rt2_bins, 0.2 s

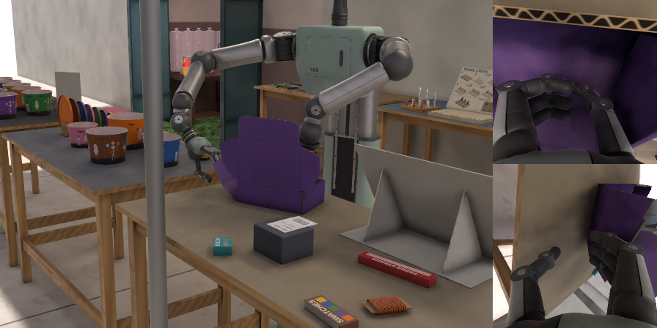R 607 -173 64, 7 74 -67, -21 67 72, 46, tips 0 -32 144, 23 31 146, 0 32 146, -23 31 146. L 575 143 17, 19 -11 -98, -9 99 -13, 0, tips 0 -2 142, 23 -11 109, 0 -12 108, -23 -11 108. Base. Camera 2153 1114 625, -78 -58 -25, -60 80 1

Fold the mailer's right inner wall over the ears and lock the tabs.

0 128 129 128 128 128 128 158 128 128 128 128 128 128 128 128 128 128 128 128 128 128 128 128 128 128 217 128 128 128 128 128 128 128 128 128 128 128 128 128 128 128
